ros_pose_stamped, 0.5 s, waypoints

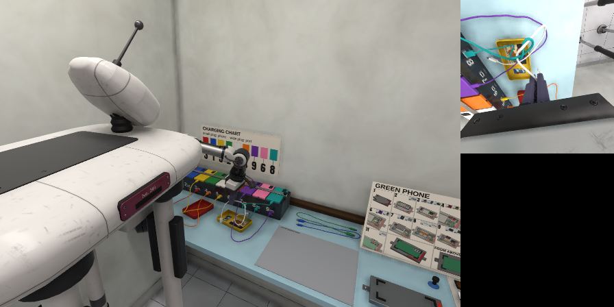R 601 -159 171, 3 17 -98, -99 14 0, 2. Base. Camera -324 -475 752, 89 31 -34, 34 -94 2
pose: {position: {x: 0.6011, y: -0.1591, z: 0.1709}, orientation: {x: -0.653, y: 0.752, z: 0.056, w: 0.067}}
gripper: {position: 0.0025}
base: {forward: 0.0000, left: 0.0000, turn_left: 0.000}

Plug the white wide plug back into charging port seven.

pose: {position: {x: 0.5944, y: -0.1657, z: 0.1323}, orientation: {x: -0.642, y: 0.762, z: 0.055, w: 0.068}}
gripper: {position: 0.0000}
base: {forward: 0.0002, left: 0.0000, turn_left: 0.000}
